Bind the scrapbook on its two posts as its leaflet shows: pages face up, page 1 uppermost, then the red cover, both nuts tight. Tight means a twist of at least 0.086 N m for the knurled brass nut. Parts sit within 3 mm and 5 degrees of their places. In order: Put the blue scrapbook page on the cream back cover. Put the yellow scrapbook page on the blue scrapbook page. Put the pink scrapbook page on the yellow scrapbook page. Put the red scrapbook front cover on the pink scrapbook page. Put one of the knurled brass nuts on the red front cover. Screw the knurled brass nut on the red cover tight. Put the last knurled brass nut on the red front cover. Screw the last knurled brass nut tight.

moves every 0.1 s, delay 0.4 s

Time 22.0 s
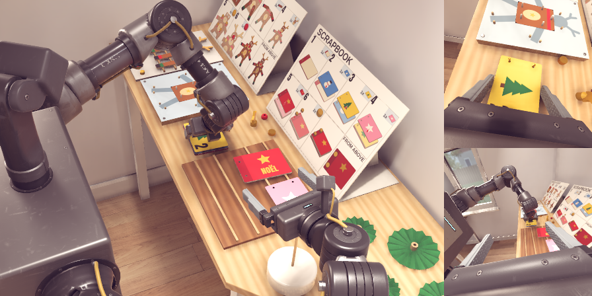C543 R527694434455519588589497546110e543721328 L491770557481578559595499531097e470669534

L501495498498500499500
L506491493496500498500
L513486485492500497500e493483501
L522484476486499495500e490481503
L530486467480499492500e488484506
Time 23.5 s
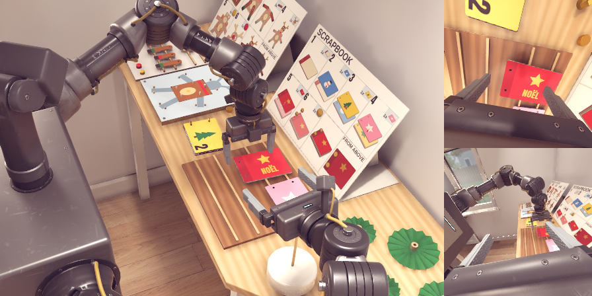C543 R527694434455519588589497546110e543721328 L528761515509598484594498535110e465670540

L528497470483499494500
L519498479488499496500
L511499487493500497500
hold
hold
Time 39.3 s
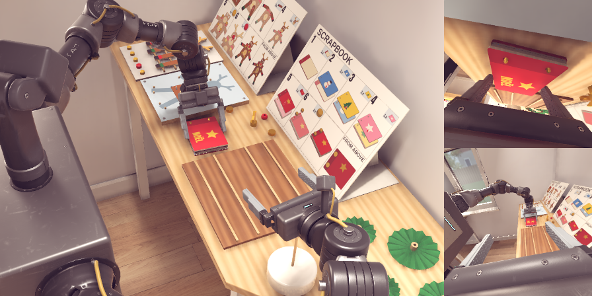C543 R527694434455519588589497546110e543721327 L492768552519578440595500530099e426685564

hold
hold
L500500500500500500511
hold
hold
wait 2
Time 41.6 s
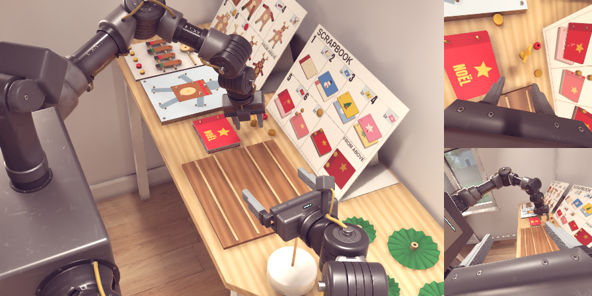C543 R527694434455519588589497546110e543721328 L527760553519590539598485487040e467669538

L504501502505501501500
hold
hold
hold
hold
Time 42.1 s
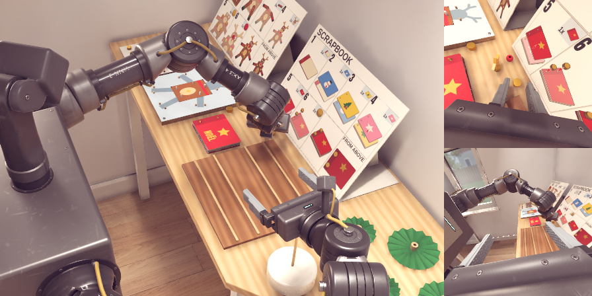C543 R527694434455519588589497546110e543721328 L539762556516571569597500477034e482677521

hold
L499501501
hold
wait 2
L501503502
L501507504
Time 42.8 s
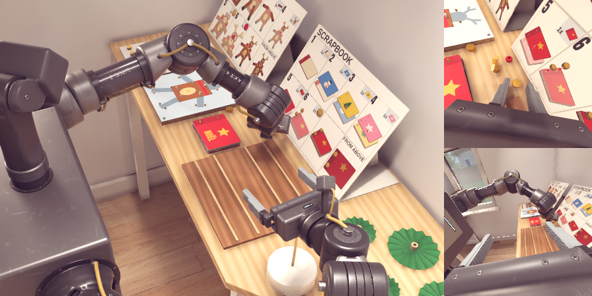C543 R527694434455519588589497546110e543721328 L539763556516571569597500477034e482677521

L501512506
L502514507e500517504
L501513506e500516504
L500510505e499510503
L501506502501500499500e500508501
L501504501e500507501
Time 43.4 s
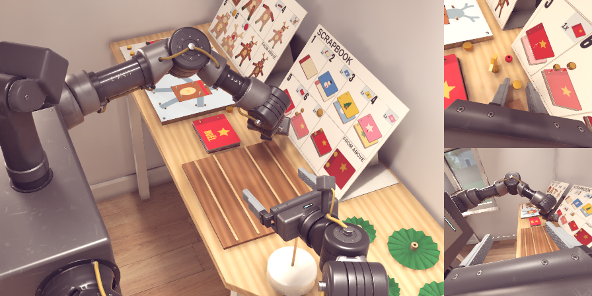C543 R527694434455519588589497546110e543721328 L540767558516571569597500477034e482682522

Le500504501
hold
hold
L500500500499500500484
hold
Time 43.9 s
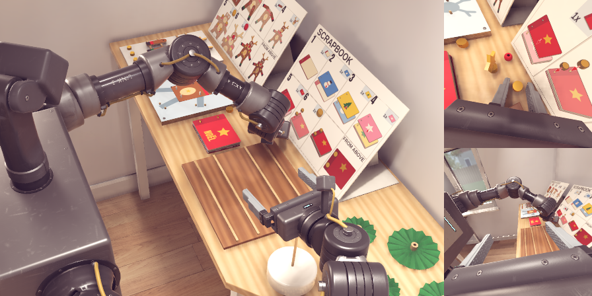C543 R527694434455519588589497546110e543721328 L540770560516570569597500478034e482686523

L500500500500500500500
hold
hold
hold
L499500500500500500497
L499499500
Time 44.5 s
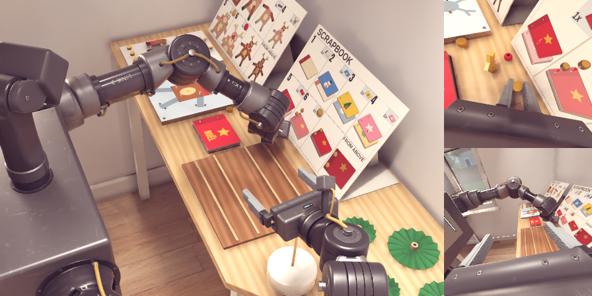C543 R527694434455519588589497546110e543721328 L540770560516571569597500478020e482686523

L499496498
L499492496
L496486494
L491481492500499500500
L480481491500498500500
L468485493500497500500
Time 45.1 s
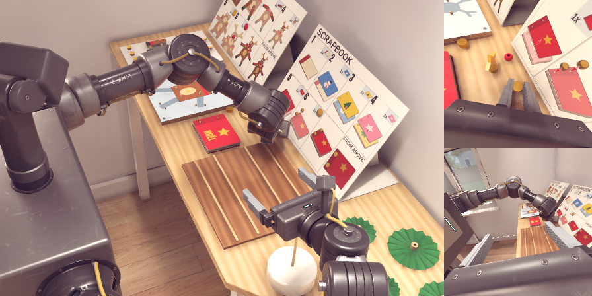C543 R527694434455519588589497546110e543721328 L540769559516571569597500477020e481685523

L458490499500496500500e487479515
L453494506500494500500e486475513
L451497515500493501500e485477513
L452501523500492501500e482487517
L459504526500490500500e482495518
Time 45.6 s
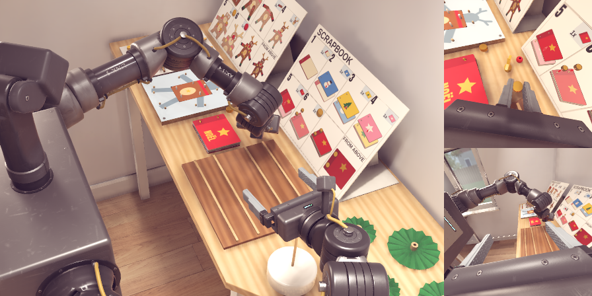C543 R527694434455519587589497546110e543721328 L527761555514570570598500481020e476675529

L466507523499489500500
L476506516499490501500
L485505509500492501500
L493503504
hold
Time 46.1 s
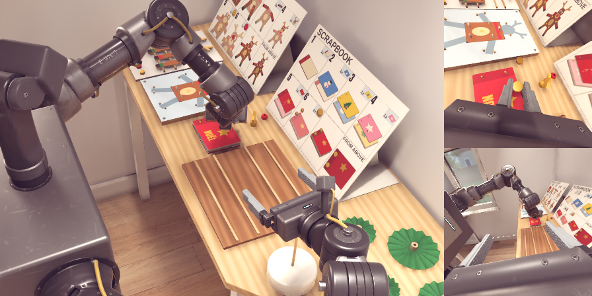C543 R527694434455519587589497546110e542721327 L503762567502571571600499498020e467669538

hold
L500499500
hold
hold
L501499500
hold
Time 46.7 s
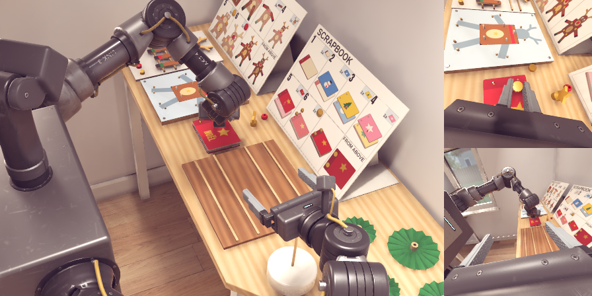C543 R527694434455519588589497546110e542721327 L501763568498571571600500504020e467671539

L500499499
L500499499
hold
hold
L500501504
L499501508
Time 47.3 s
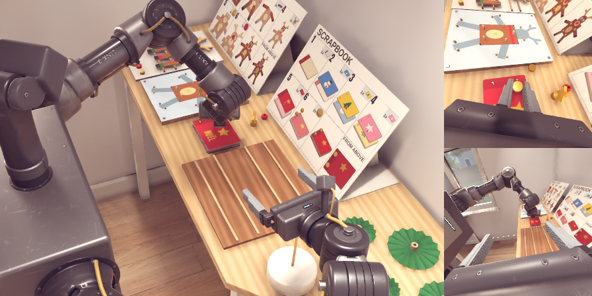C543 R527694434455519588589497546110e542721327 L501763568498571571600500503020e467670539

L499502511
L499503512
L499504509
L499504505
L500504501
L500504499
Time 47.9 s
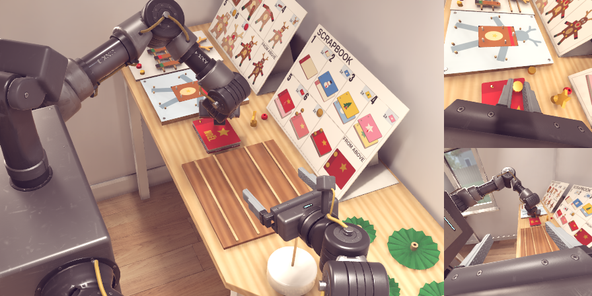C543 R527694434455519588589497546110e542721327 L501764572497571571600500504020e465671540

L500503499
L500502500
L500501500
hold
hold
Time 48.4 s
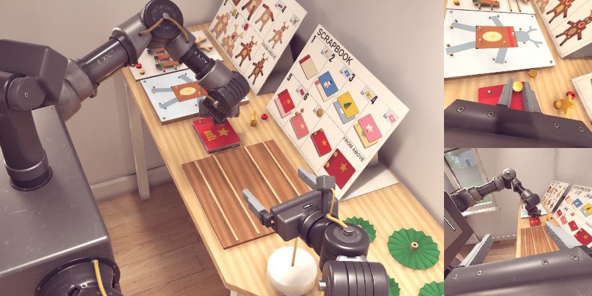C543 R527694434455519588589497546110e542721327 L500766574497571571600500503020e465673541

L500500500500500500514
hold
hold
hold
L500500500499499500500
L500500500497499500500
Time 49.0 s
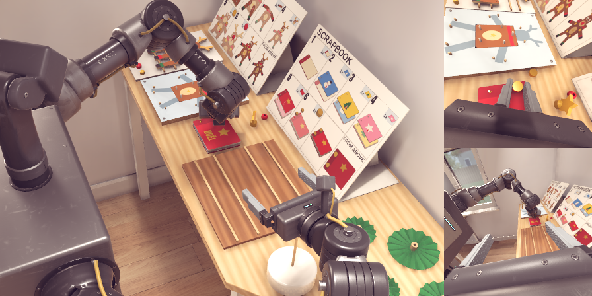C543 R527694434455519588589497546110e542721327 L501766574498571571600500503034e465673541

L500501500493498499500
L499501500489496498500
L498502500486495497500
L499502500484495497500
L500501500484495497500
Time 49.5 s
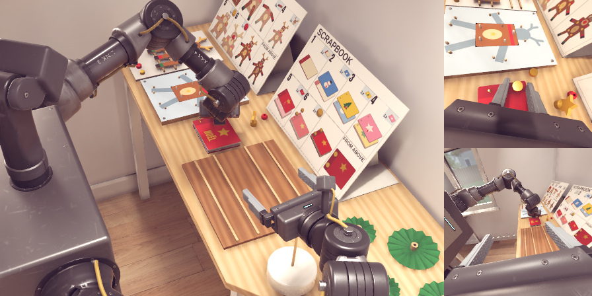C543 R528694434455519588589497546110e542721327 L501766574496575566600499506034e463673542

L500501499484494497500e481503514
L500501499483494497500
L499501499483495497500
L500500499484495497500
L500500499484494497500
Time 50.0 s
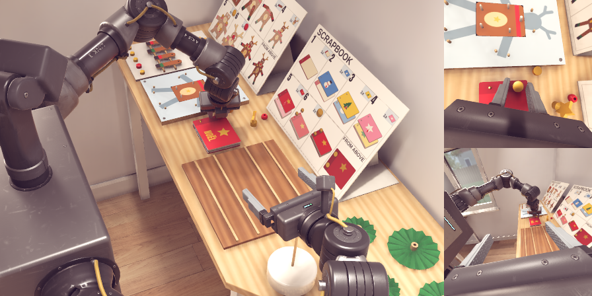C543 R527694434455519588589497546110e542721327 L500767573495591541599497517034e453672550

L501500499484494497500
L500500499484495497500
L500500499487496497500
L500500499492497498500
L500500500495498499500
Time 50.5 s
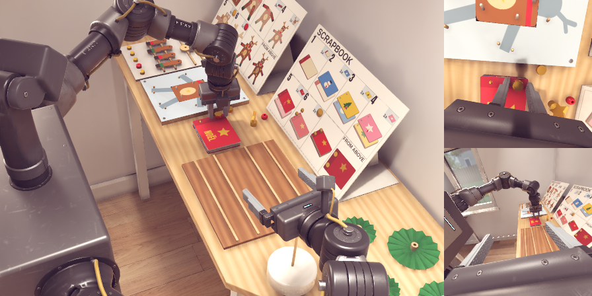C543 R527694434455519588589497546110e542721327 L500767573498599515596498526034e447674554

hold
hold
hold
hold
hold
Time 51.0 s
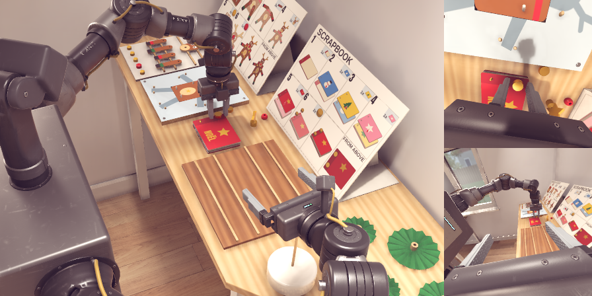C543 R527694434455519588589497546110e542721327 L501767573500600500595500531034e445676555

hold
L499500500
hold
hold
hold
L501500499
L501500499500500500484
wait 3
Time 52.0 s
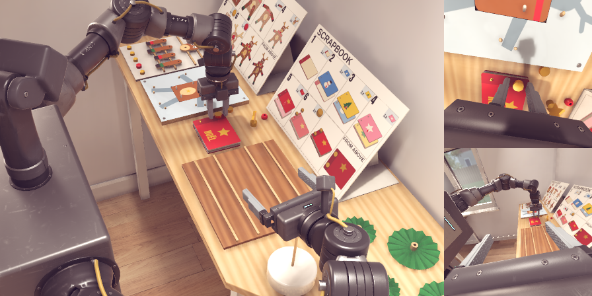C543 R527694434455519588589497546110e542721327 L500767573500600500595500531034e445676555

L500500500500502500500
L500500500500509500500
L500501500500518500497
L500501500500531500500
L500501500500543500500e502499499
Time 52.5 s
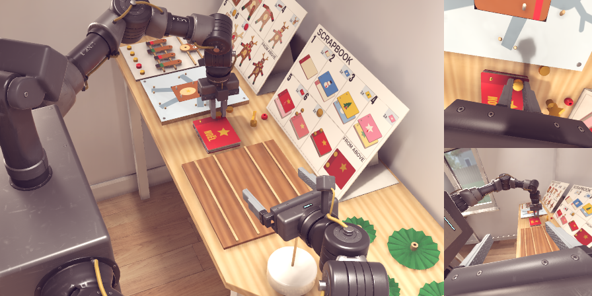C543 R527694434455519588589497546110e542721327 L501767573500600500596500529020e445676555

L500501500500549500500e501502500
L500501500500551500500
L500501500501551500500e498501501
L500501500501551500500
L500501500500550500500e499503501
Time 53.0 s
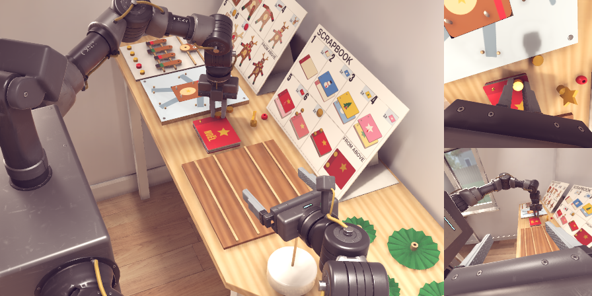C543 R527694434455519588589497546110e542721327 L501767573500600500592500461020e446675555

L500501500500551500500
L500501500500551500500e500500500
L500501500500551500500
L500501500500550500500e501502500
L500501500500551500500e500505501
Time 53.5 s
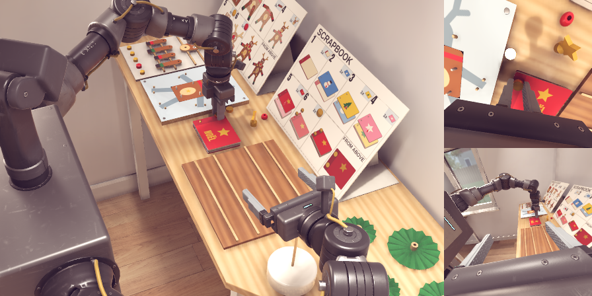C543 R527694434455519588589497546110e542721327 L501767573500600501522500402020e446675555

L500501500500551500500
L500501500500551500500e500500500
L500501500500551500500
L500501500500548500500
L500501500500531500500
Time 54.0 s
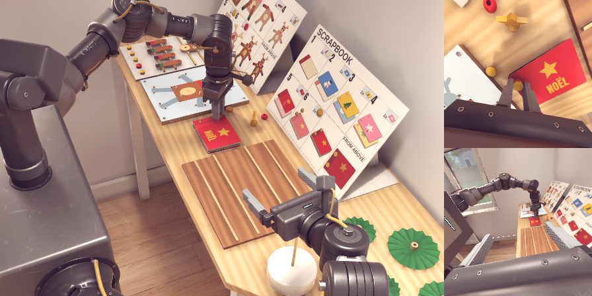C543 R527694434455519588589497546110e542721327 L501767572501600500442501419020e445675555

hold
hold
hold
L500501500500500500510
hold
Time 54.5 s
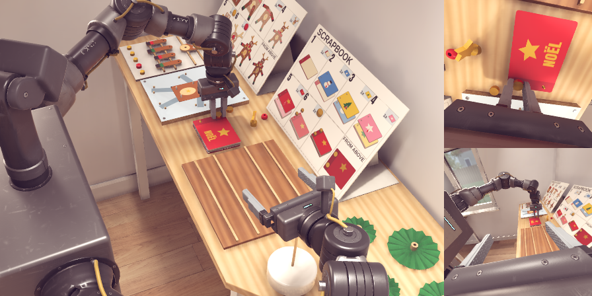C543 R527694434455519588589497546110e542721327 L501768572501600500404501470020e446674555

hold
hold
L500499499500487500500
L500499499500465500500
L500500500500449500500
L499500501500445500500
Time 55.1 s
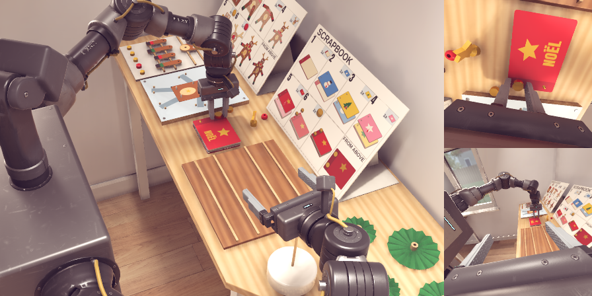C543 R527694434455519588589497546110e542721327 L501768573501600500404501471030e446674555

L499500501500444500500
L500500500500443500500
L500500499500444500500e499504501
L500500500500444500500
L500499500500444500500e500500500
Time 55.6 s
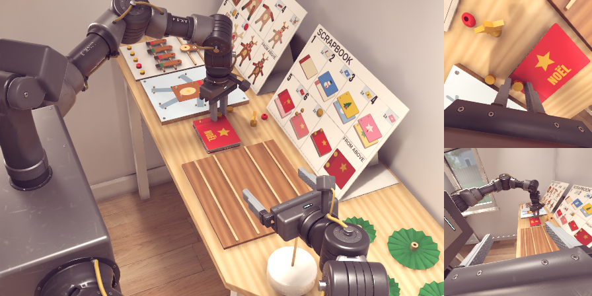C543 R527694434455519588589497546110e542721327 L501768572500600500450500413030e445678556

L500500500500443500500e500500500
L500500499500444500500e500500500
L500500499500444500500e500500500
L500500500500444500500e500500500
L500500500500444500500e500500500
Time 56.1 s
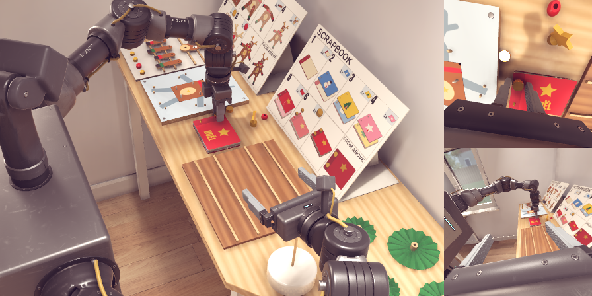C543 R527694434455519588589497546110e542721327 L501768573500600500558500419030e445680556

L500500500500444500500e500500500
L500500500500444500500e500499500
L500500500500443500500
L500500500500444500500e500500500
L500500500500443500500
